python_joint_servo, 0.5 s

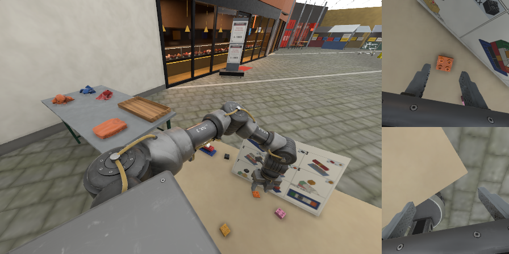R joints 106 52 -121 106 -71 5 142, 487 -399 162, 0 0 -100, 0 -100 0, 110. L joints 88 15 -115 76 -65 3 -158, 576 164 55, 0 0 -100, 76 -64 0, 52. Torso joints 751. Base. Head 56 36. Camera 99 72 693, 45 67 -59, 83 -55 0
right.servo_j([1.857, 0.913, -2.104, 1.849, -1.232, 0.085, 2.475])
right.gripper.move(0.110)
left.servo_j([1.528, 0.262, -2.000, 1.331, -1.134, 0.060, -2.750])
left.gripper.move(0.052)
torso.move(0.751)
base.move(0.000, 0.000, 0.000)
head.move(0.986, 0.629)

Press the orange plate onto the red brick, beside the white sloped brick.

right.servo_j([1.857, 0.913, -2.103, 1.851, -1.232, 0.085, 2.477])
left.servo_j([1.454, 0.241, -2.030, 1.255, -1.074, 0.035, -2.784])
